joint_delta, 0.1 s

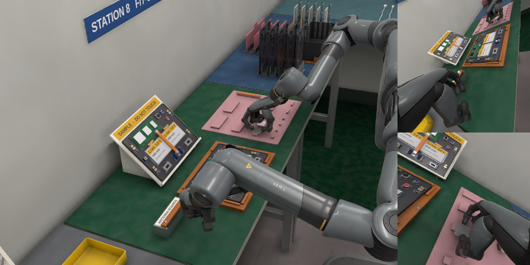R joints 49 67 -78 132 24 -74 105, 494 -124 8, 0 13 -99, 97 -24 -3, 13, tips 17 26 108, 26 66 109, 6 44 67, -13 40 59. L joints -2 67 11 106 91 -74 -36, 501 428 76, 0 -1 -100, -70 71 0, 9, tips 17 -28 107, 26 -64 109, 6 -44 74, -13 -40 66. Torso joints 587. Base. Camera 184 1219 869, 31 -79 -53, -94 -34 -5

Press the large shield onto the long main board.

R513506516516526484493487t501505498i500494497m500500498r500500499 L500500500500500500500501t500500500i500500500m500500500r500500500 B500500500
